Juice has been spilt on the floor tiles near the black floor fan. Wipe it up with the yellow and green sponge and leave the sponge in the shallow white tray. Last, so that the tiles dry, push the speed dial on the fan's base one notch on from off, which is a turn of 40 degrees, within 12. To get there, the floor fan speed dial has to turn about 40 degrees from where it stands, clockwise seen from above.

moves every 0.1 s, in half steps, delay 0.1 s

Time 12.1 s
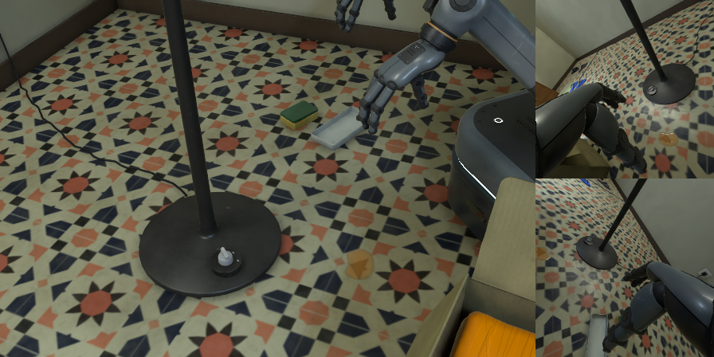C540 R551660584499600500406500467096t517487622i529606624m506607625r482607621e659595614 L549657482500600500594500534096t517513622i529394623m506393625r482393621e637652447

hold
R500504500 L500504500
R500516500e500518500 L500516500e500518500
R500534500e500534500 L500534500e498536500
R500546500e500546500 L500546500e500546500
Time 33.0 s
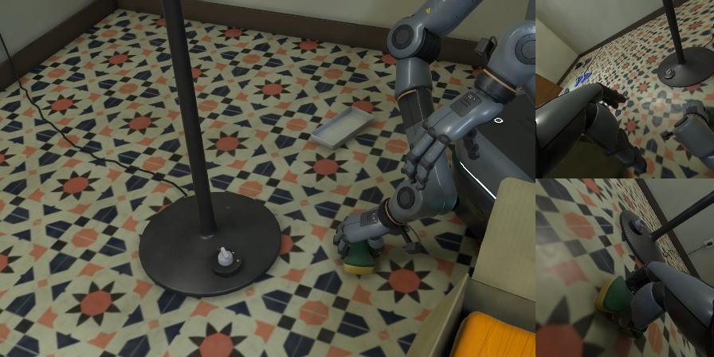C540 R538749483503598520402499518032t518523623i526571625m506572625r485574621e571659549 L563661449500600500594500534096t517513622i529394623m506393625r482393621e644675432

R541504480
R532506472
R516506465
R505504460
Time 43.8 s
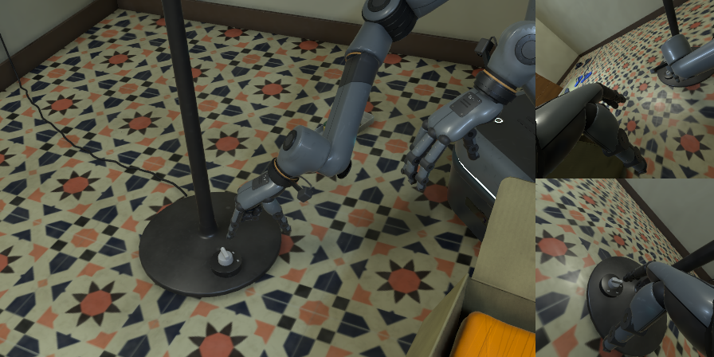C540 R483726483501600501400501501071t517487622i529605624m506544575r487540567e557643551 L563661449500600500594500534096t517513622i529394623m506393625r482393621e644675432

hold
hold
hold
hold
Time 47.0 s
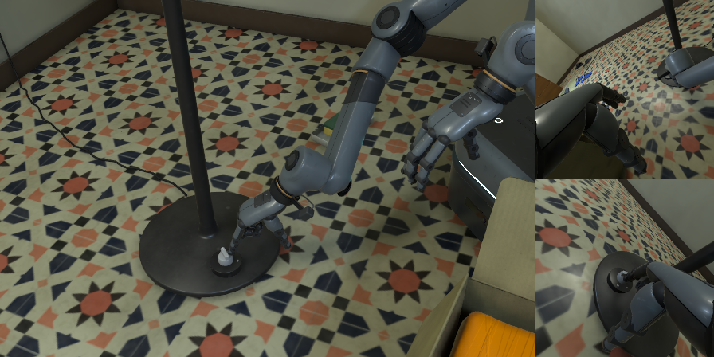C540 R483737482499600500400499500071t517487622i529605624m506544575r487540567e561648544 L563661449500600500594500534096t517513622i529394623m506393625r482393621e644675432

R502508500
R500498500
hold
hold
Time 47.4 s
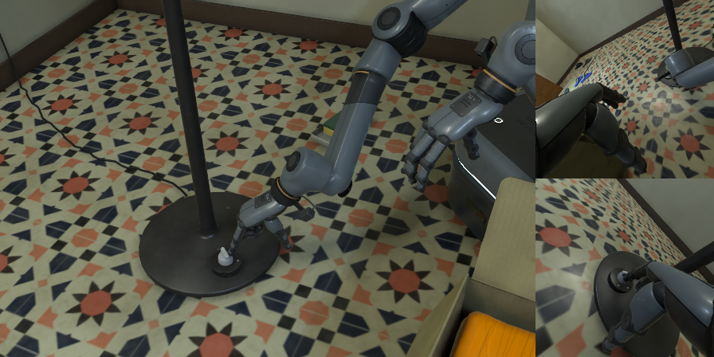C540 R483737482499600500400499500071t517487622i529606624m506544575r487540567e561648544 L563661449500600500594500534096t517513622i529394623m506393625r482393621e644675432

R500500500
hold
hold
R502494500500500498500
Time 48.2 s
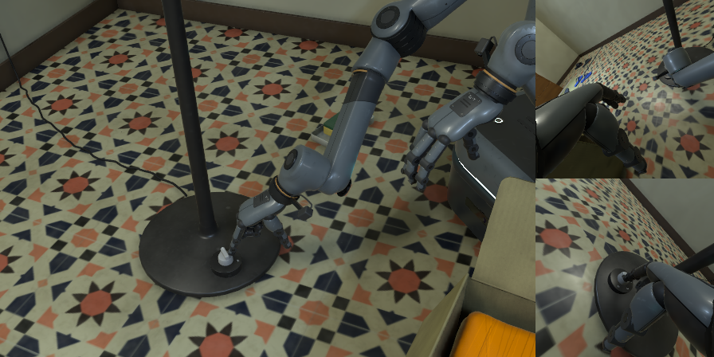C540 R483736481501600500400501501070t517487622i529605624m506544575r487540567e561648543 L563661449500600500594500534096t517513622i529394623m506393625r482393621e644675432

R493498489
R491500490i500502499
R492500492
Ri500503499
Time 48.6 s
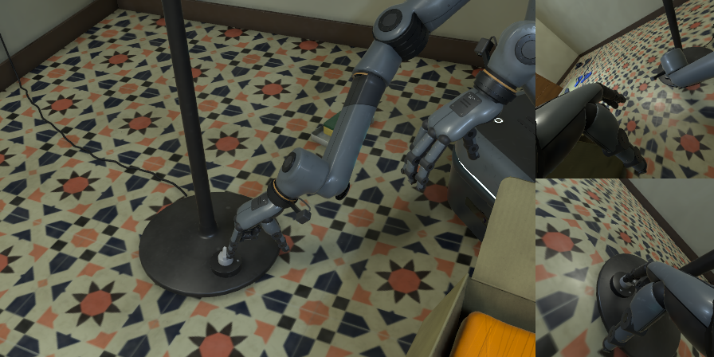C540 R482736479501600500400501501070t517487622i529603624m506544575r487540567e561648540 L563661449500600500594500534096t517513622i529394623m506393625r482393621e644675432

hold
Ri500503499
hold
R500500500
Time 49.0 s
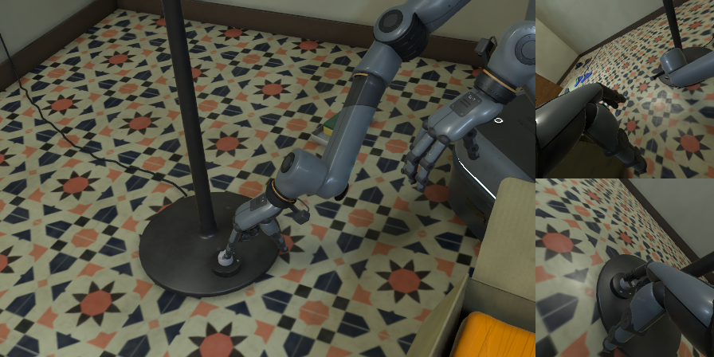C540 R481736479500600500400500501071t517487622i529606623m506544575r487540567e561647539 L563661449500600500594500534096t517513622i529394623m506393625r482393621e644675432

hold
Ri500501500
Ri500499500
hold
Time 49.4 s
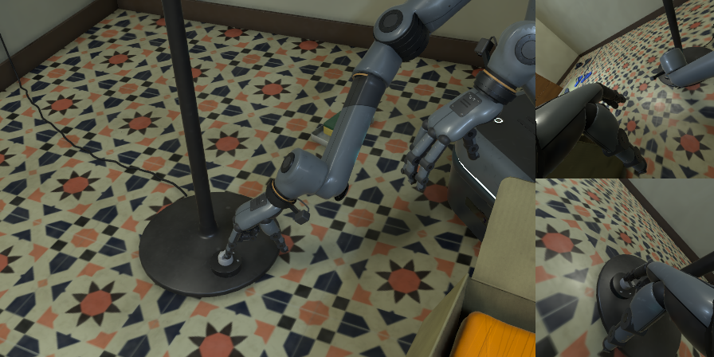C540 R481736478500600500400500501071t517487622i529606623m506544575r487540567e561647539 L563661449500600500594500534096t517513622i529394623m506393625r482393621e644675432

hold
hold
hold
hold
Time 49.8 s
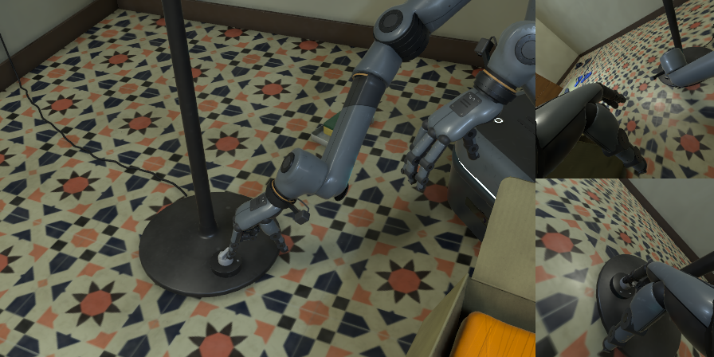C540 R481736479500600500400500501069t517487622i529601625m506544575r487540567e561647539 L563661449500600500594500534096t517513622i529394623m506393625r482393621e644675432

hold
hold
hold
hold
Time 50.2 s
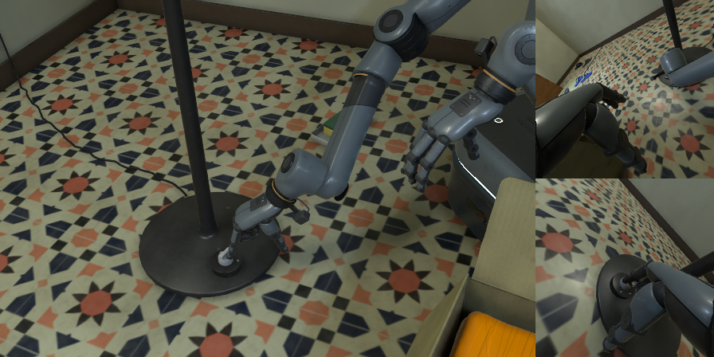C540 R481736479500600500400500501068t517487622i529601625m506544575r487540567e561647539 L563661449500600500594500534096t517513622i529394623m506393625r482393621e644675432

hold
hold
hold
hold
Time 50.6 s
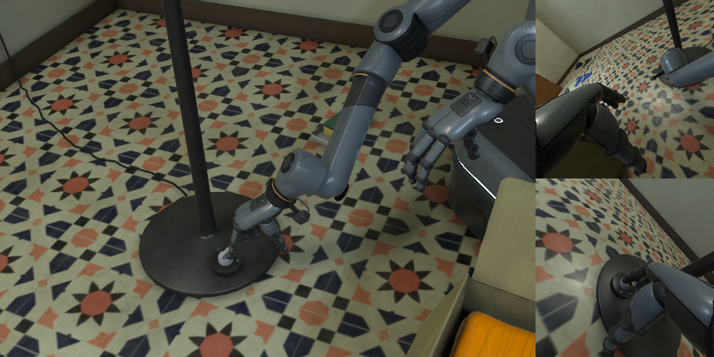C540 R481736479500600500400500501068t517487622i529601625m506544575r487540567e561647539 L563661449500600500594500534096t517513622i529394623m506393625r482393621e644675432

hold
hold
hold
hold
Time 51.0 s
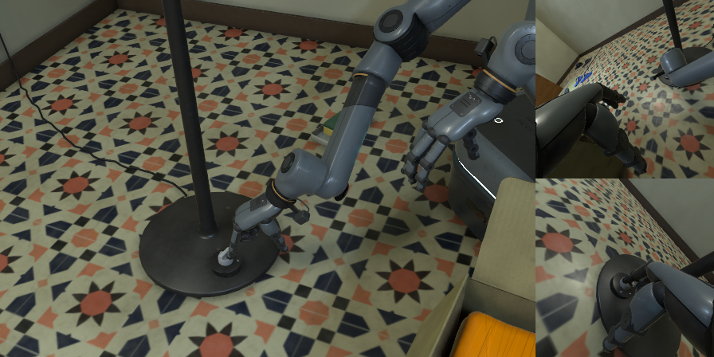C540 R481736479500600500400500501068t517487622i529601625m506544575r487540567e561647539 L563661449500600500594500534096t517513622i529394623m506393625r482393621e644675432

hold
hold
hold
R506500501
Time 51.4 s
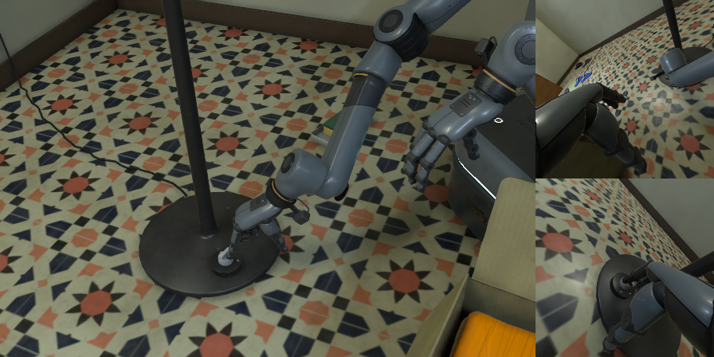C540 R481736479500600500400500501068t517487622i529601625m506544575r487540567e561647539 L563661449500600500594500534096t517513622i529394623m506393625r482393621e644675432

R513500501
R514500507
R511498512
R507498513
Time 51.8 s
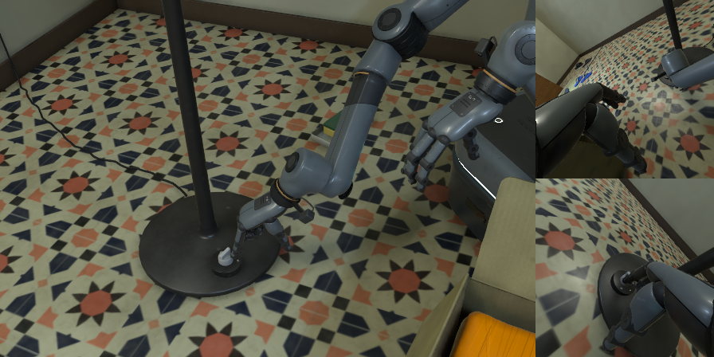C540 R484736480500600500400500501068t517487622i529601625m506544575r487540567e561648541 L563661449500600500594500534096t517513622i529394623m506393625r482393621e644675432

R505500511
R500502508
R497502507
R497500505
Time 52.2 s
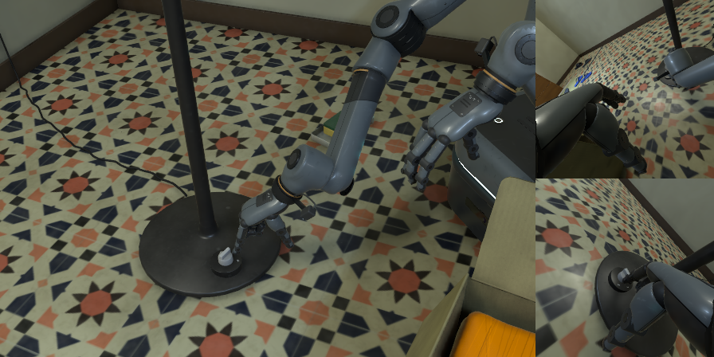C540 R484736482500600500400500501068t517487622i529601625m506544575r487540567e561648545 L563661449500600500594500534096t517513622i529394623m506393625r482393621e644675432

R497498505
R497498505
hold
hold
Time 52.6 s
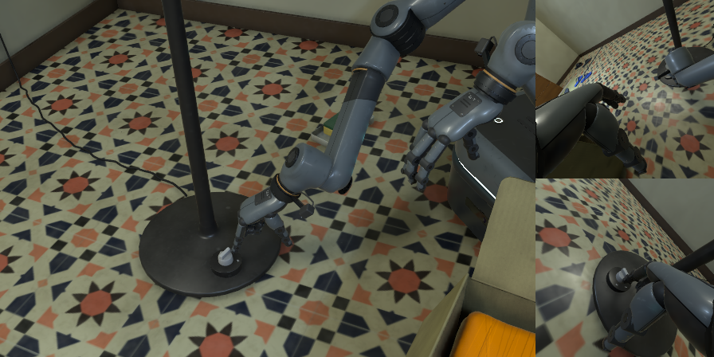C540 R484736483500600500400500501068t517487622i529601625m506544575r487540567e561648546 L563661449500600500594500534096t517513622i529394623m506393625r482393621e644675432

hold
R498500500
hold
R498500500
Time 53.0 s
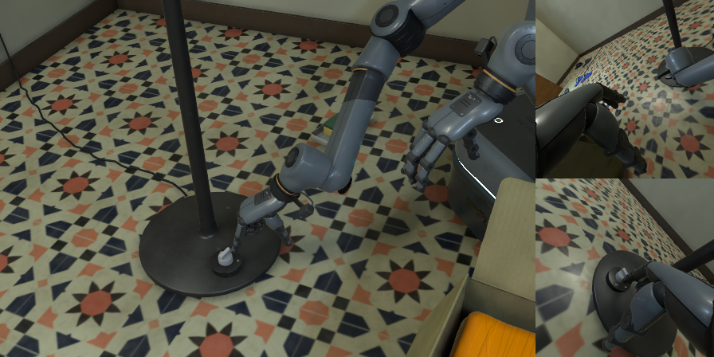C540 R483736483500600500400500501068t517487622i529601625m506544575r487540567e561648546 L563661449500600500594500534096t517513622i529394623m506393625r482393621e644675432

R498500500
hold
Ri500506498
Ri501507498
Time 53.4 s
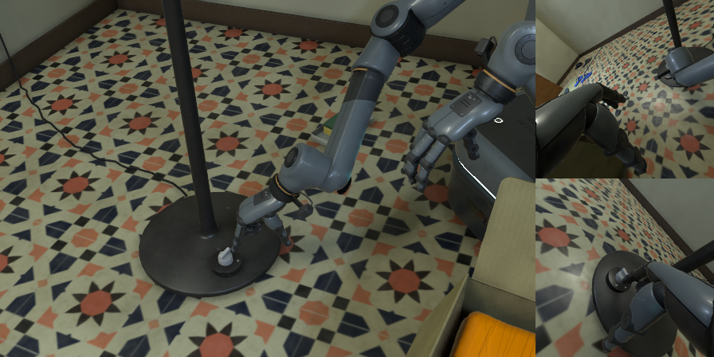C540 R483736483500600500400500501068t517487622i528601625m506544575r487540567e561648545 L563661449500600500594500534096t517513622i529394623m506393625r482393621e644675432

Ri501507497
Ri501507498
R499500502
R497500503
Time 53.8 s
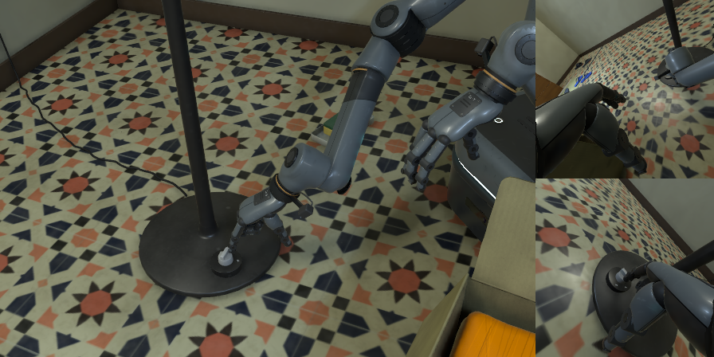C540 R483736483500600500400500501071t517487622i529606623m506544575r487540567e561648545 L563661449500600500594500534096t517513622i529394623m506393625r482393621e644675432

hold
hold
hold
Ri500501500
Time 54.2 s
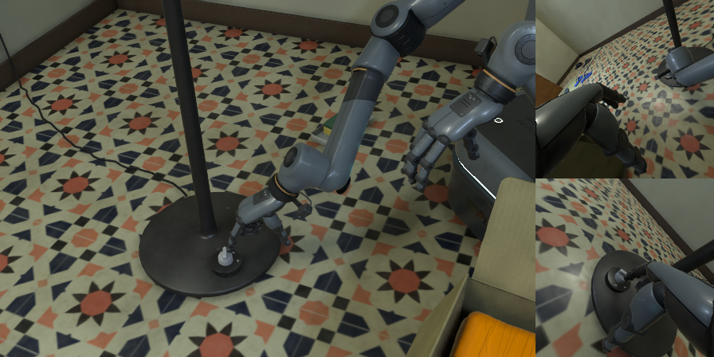C540 R483736483500600500400500501072t517487622i529607623m506544575r487540567e561648545 L563661449500600500594500534096t517513622i529394623m506393625r482393621e644675432

hold
Ri500499500
hold
Ri500499500
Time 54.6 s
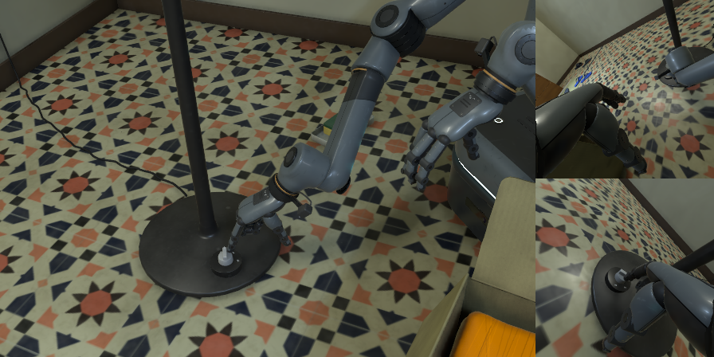C540 R483736483500600500400500501071t517487622i529607623m506544575r487540567e561648545 L563661449500600500594500534096t517513622i529394623m506393625r482393621e644675432

Ri500499501
hold
hold
hold
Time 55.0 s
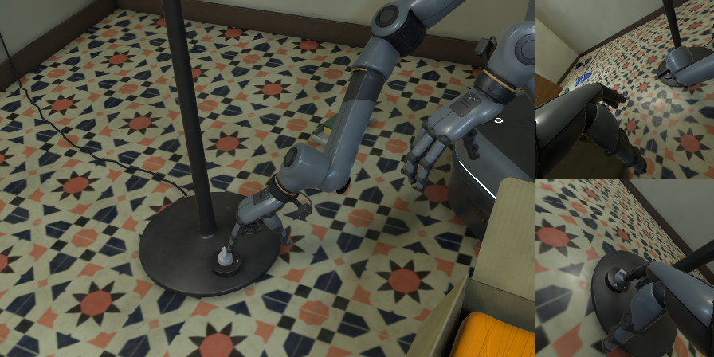C540 R483736483500600500400500501071t517487622i529606624m506544575r487540567e561648545 L563661449500600500594500534096t517513622i529394623m506393625r482393621e644675432

hold
hold
hold
hold
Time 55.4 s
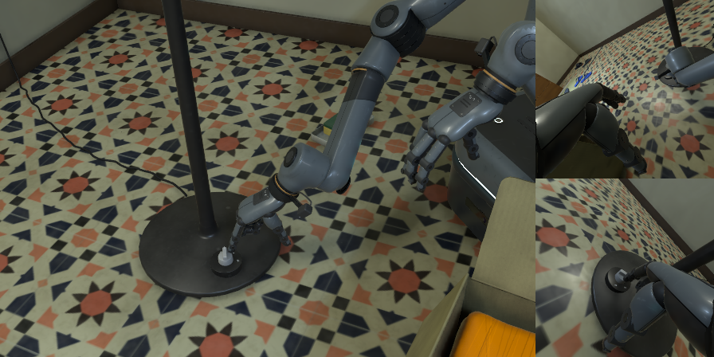C540 R483736483500600500400500501071t517487622i529605624m506544575r487540567e561648545 L563661449500600500594500534096t517513622i529394623m506393625r482393621e644675432

hold
hold
hold
hold
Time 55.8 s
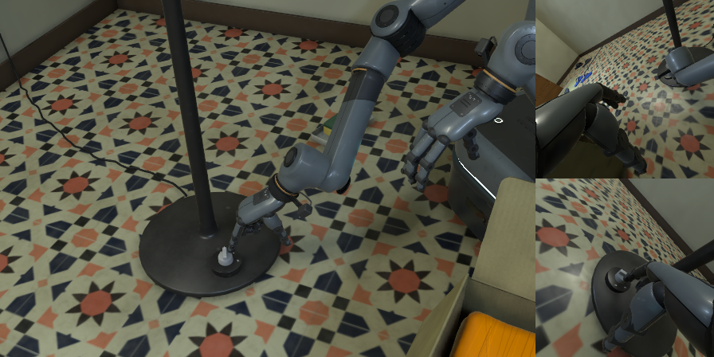C540 R483736483500600500400500501071t517487622i529605624m506544575r487540567e561648545 L563661449500600500594500534096t517513622i529394623m506393625r482393621e644675432

hold
hold
hold
hold
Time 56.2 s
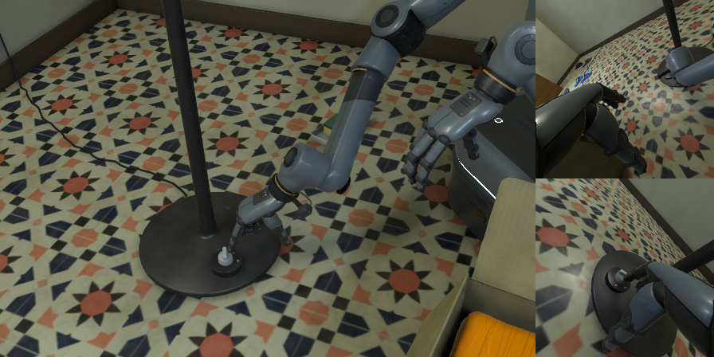C540 R483736483500600500400500501071t517487622i529605624m506544575r487540567e561648545 L563661449500600500594500534096t517513622i529394623m506393625r482393621e644675432

R503500497
R508498492
R507498486
R504500483
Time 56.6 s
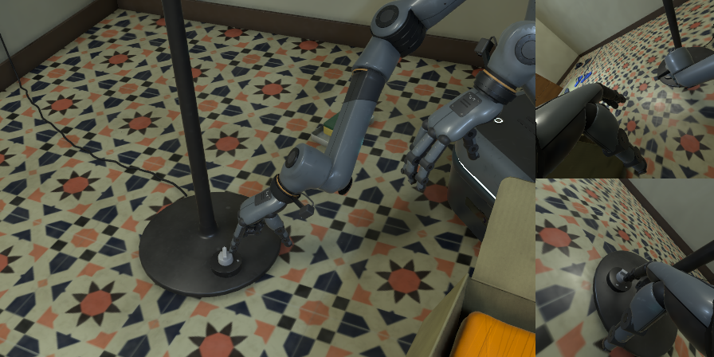C540 R484736482500600500400500501071t517487622i529605624m506544575r487540567e561648545 L563661449500600500594500534096t517513622i529394623m506393625r482393621e644675432

R502500481
R500500484
R496500491
R493500496
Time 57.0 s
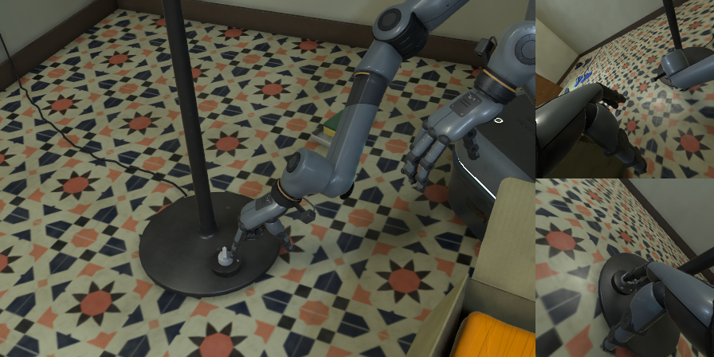C540 R484736478500600500400500501071t517487622i529605624m506544575r487540567e561648542 L563661449500600500594500534096t517513622i529394623m506393625r482393621e644675432

R493500497
R495498497
R497498497
R497500497
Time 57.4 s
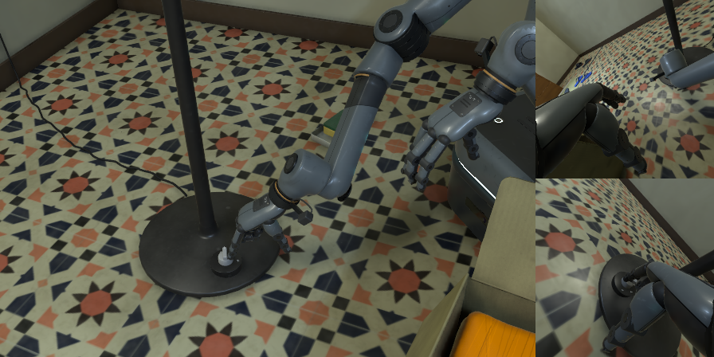C540 R483736478501600500400501501071t517487622i529605624m506544575r487540567e561648539 L563661449500600500594500534096t517513622i529394623m506393625r482393621e644675432

R498500499
R498500499
hold
hold
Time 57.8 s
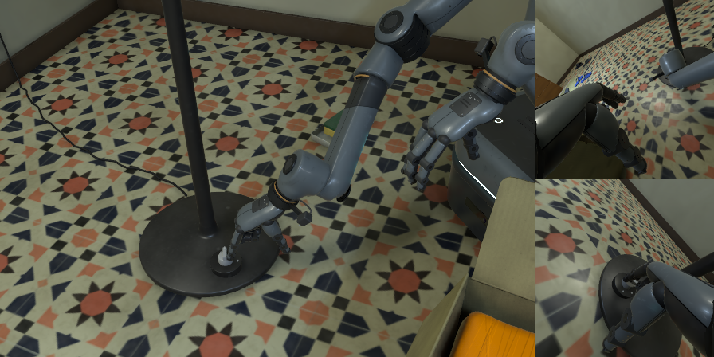C540 R482736477500600500400500501070t517487622i529605624m506544575r487540567e562648538 L563661449500600500594500534096t517513622i529394623m506393625r482393621e644675432

hold
Ri500501500
hold
hold
